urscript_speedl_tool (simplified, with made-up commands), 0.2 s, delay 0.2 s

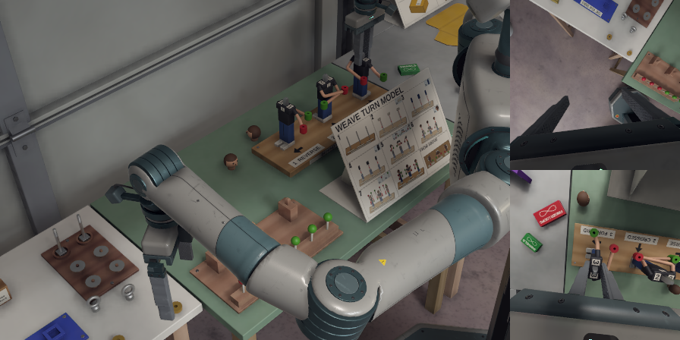R 274 1193 1909, -1 100 0, -73 -1 -68, 26. L -186 977 844, 0 100 0, 17 0 99, 128. Base. Camera 1357, -3 65 76, 100 5 0

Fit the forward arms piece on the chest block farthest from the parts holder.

right: speedl(in_tool([0.000, 0.000, -0.012, 0.00, 0.00, 0.00]), a=5)
right: rq_move(178)
left: speedl(in_tool([0.000, 0.000, 0.000, 0.00, 0.00, 0.00]), a=5)
left: rq_move(0)
set_base([0.000, 0.000, 0.00])
